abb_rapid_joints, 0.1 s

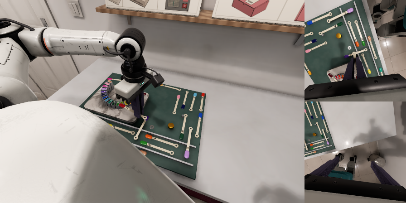R joints 117 42 -79 117 -58 105 -99, 326 -152 301, 0 0 -100, 0 -100 0, 128. L joints 91 78 -90 132 -89 91 -26, 327 312 105, 0 0 -100, -98 -18 0, 8. Torso joints 392. Base. Camera 128 55 502, 50 48 -72, 69 -73 0
T_ROB_R: MoveAbsJ [117.0,41.8,-79.2,116.8,-58.0,105.1,-98.6], vmax, fine, tool0;
T_ROB_R: g_MoveTo 128.0;
T_ROB_L: MoveAbsJ [91.4,78.3,-90.0,131.7,-88.9,90.9,-26.1], vmax, fine, tool0;
T_ROB_L: g_MoveTo 7.9;
Set_torso [392.4];
Set_base [0.0,0.0,0.0];

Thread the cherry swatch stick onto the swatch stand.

T_ROB_L: MoveAbsJ [90.1,80.7,-88.7,128.1,-89.1,91.2,-5.1], vmax, fine, tool0;
T_ROB_L: g_MoveTo 0.0;
Set_base [0.0,0.1,0.0];
